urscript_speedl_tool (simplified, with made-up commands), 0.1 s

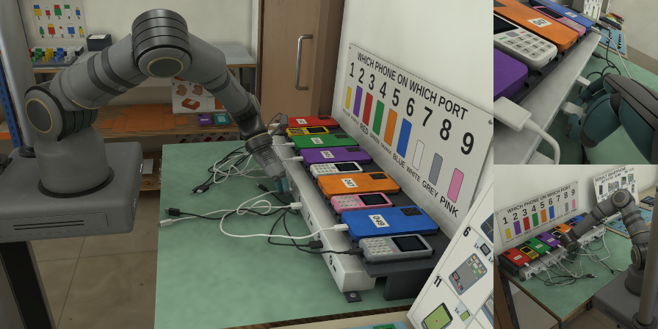R 99 485 787, 39 92 7, 14 1 -99, 3, tips 12 28 90, 15 50 92, 5 37 53. Base. Camera 502, 1 46 89, 100 -1 0

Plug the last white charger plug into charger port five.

speedl(in_tool([0.012, 0.006, 0.009, 0.00, 0.00, 0.00]), a=5)
rq_move(255)
set_thumb([0.000, 0.000, 0.000])
set_index([0.000, 0.000, 0.000])
set_middle([0.000, 0.000, 0.000])
set_base([-0.003, 0.000, 0.00])
